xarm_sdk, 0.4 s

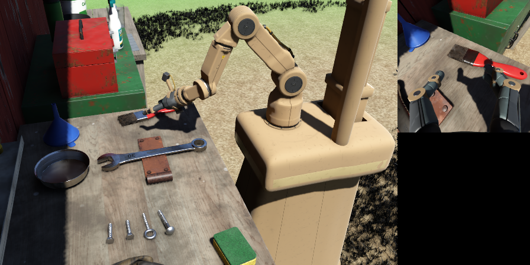R 444 -160 958, 59 -59 -56, -75 -65 -11, 67, tips 0 -41 122, 10 40 123, -10 41 123. Camera 585 923 1612, -21 -79 -57, -97 26 0
arm.set_servo_cartesian([443.9, -160.4, 958.0, -168.6, -55.2, -58.7])
arm.set_gripper_position(540)
arm.move_thumb(0.0, -41.3, 122.2)
arm.move_index(9.7, 40.2, 123.1)
arm.move_middle(-9.7, 40.6, 123.5)

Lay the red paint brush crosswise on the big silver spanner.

arm.set_servo_cartesian([468.3, -178.3, 955.9, -168.3, -56.1, -44.2])
arm.set_gripper_position(542)
arm.move_thumb(0.0, -41.3, 122.1)
arm.move_middle(-9.7, 40.5, 123.5)
